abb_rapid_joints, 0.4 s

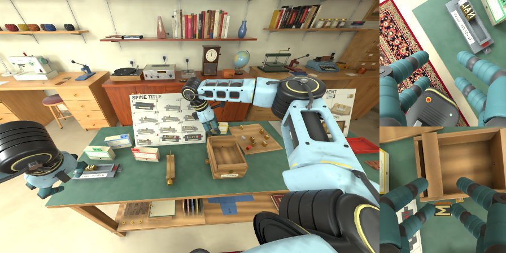R joints 113 49 -116 91 -87 107 67, 466 -355 191, -23 -41 -88, -86 50 -2, 32, tips 19 -24 131, 19 24 131, -19 17 130, -19 -17 130. L joints 104 48 -94 121 -106 98 14, 476 195 221, 39 26 -88, 55 -84 0, 32, tips 19 24 131, 19 -24 131, -19 -24 131, -19 24 131. Torso joints 666. Base. Head -29 40. Camera 129 -41 580, 67 -37 -64, -48 -88 0
T_ROB_R: MoveAbsJ [112.8,49.1,-115.9,91.4,-86.8,107.3,67.5], vmax, fine, tool0;
T_ROB_R: g_MoveTo 32.3;
T_ROB_R: Set_thumb [18.6,-24.5,131.2];
T_ROB_R: Set_index [18.6,24.0,131.2];
T_ROB_R: Set_middle [-18.6,17.5,130.2];
T_ROB_R: Set_ring [-18.6,-17.5,130.1];
T_ROB_L: MoveAbsJ [104.3,47.8,-94.3,120.7,-105.8,98.1,13.8], vmax, fine, tool0;
T_ROB_L: g_MoveTo 32.1;
T_ROB_L: Set_thumb [18.6,24.3,131.3];
T_ROB_L: Set_index [18.6,-24.0,131.1];
T_ROB_L: Set_middle [-18.6,-24.2,131.0];
T_ROB_L: Set_ring [-18.6,24.2,131.2];
Set_torso [666.4];
Set_base [0.0,0.0,0.0];
Set_head [-28.5,39.8];

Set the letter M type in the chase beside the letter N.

T_ROB_R: MoveAbsJ [111.1,40.2,-115.8,90.4,-76.5,106.2,84.9], vmax, fine, tool0;
T_ROB_R: g_MoveTo 32.5;
T_ROB_R: Set_thumb [18.6,-24.7,131.1];
T_ROB_R: Set_index [18.6,24.3,130.3];
T_ROB_R: Set_middle [-18.6,3.5,124.5];
T_ROB_R: Set_ring [-18.6,-3.6,124.5];
T_ROB_L: MoveAbsJ [104.3,47.8,-94.2,120.8,-105.8,98.1,13.9], vmax, fine, tool0;
T_ROB_L: g_MoveTo 31.6;
T_ROB_L: Set_index [18.6,-23.6,131.1];
T_ROB_L: Set_middle [-18.6,-24.5,130.9];
T_ROB_L: Set_ring [-18.6,24.2,131.1];
Set_base [0.1,0.0,0.0];
